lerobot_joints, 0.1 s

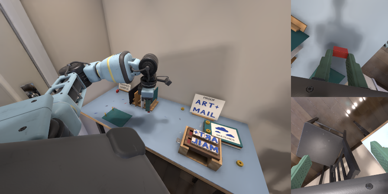R joints 159 43 -89 109 -53 106 -108, 388 -190 324, 0 0 -100, 0 100 0, 110. L joints 123 81 -81 122 -84 100 2, 397 399 121, 0 1 -100, -64 -77 -1, 26. Torso joints 374. Base. Head 57 35. Camera 174 74 453, 44 69 -57, 84 -54 0
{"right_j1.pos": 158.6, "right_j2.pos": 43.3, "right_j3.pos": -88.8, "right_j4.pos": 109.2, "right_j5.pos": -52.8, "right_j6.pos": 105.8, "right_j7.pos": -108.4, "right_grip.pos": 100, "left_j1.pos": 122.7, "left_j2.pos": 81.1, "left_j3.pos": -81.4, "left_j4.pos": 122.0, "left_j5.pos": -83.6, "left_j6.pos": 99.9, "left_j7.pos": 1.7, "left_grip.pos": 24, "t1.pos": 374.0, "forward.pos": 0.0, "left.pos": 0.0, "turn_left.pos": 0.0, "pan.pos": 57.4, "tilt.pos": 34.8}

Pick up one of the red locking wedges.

{"right_j1.pos": 158.4, "right_j2.pos": 43.4, "right_j3.pos": -88.9, "right_j4.pos": 109.3, "right_j5.pos": -52.9, "right_j6.pos": 105.6, "right_j7.pos": -108.4, "right_grip.pos": 100, "left_j1.pos": 124.5, "left_j2.pos": 72.4, "left_j3.pos": -84.0, "left_j4.pos": 120.7, "left_j5.pos": -83.4, "left_j6.pos": 98.7, "left_j7.pos": 3.5, "left_grip.pos": 0, "t1.pos": 374.9, "forward.pos": -0.2, "left.pos": 0.1, "turn_left.pos": 0.0, "pan.pos": 57.3, "tilt.pos": 34.9}
